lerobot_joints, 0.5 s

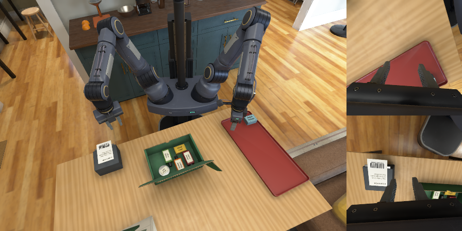R joints -12 10 -19 94 -17 76 -33, 414 -320 212, -2 0 -100, -49 87 1, 35. L joints 15 8 15 120 -27 56 92, 355 257 110, 0 0 -100, -97 24 0, 63. Torso joints 428. Base. Camera 915 -4 901, -62 -5 -78, 0 100 -6
{"right_j1.pos": -11.6, "right_j2.pos": 9.7, "right_j3.pos": -19.2, "right_j4.pos": 93.8, "right_j5.pos": -17.2, "right_j6.pos": 76.2, "right_j7.pos": -32.6, "right_grip.pos": 32, "left_j1.pos": 14.9, "left_j2.pos": 7.8, "left_j3.pos": 14.7, "left_j4.pos": 119.7, "left_j5.pos": -26.8, "left_j6.pos": 55.5, "left_j7.pos": 91.6, "left_grip.pos": 58, "t1.pos": 428.0, "forward.pos": 0.0, "left.pos": 0.0, "turn_left.pos": 0.0}

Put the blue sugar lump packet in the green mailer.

{"right_j1.pos": -11.6, "right_j2.pos": 9.8, "right_j3.pos": -19.2, "right_j4.pos": 93.8, "right_j5.pos": -17.2, "right_j6.pos": 76.1, "right_j7.pos": -32.5, "right_grip.pos": 32, "left_j1.pos": 28.9, "left_j2.pos": -2.3, "left_j3.pos": 0.5, "left_j4.pos": 123.8, "left_j5.pos": -22.8, "left_j6.pos": 51.1, "left_j7.pos": 88.2, "left_grip.pos": 58, "t1.pos": 428.0, "forward.pos": 0.0, "left.pos": 0.1, "turn_left.pos": 0.0}
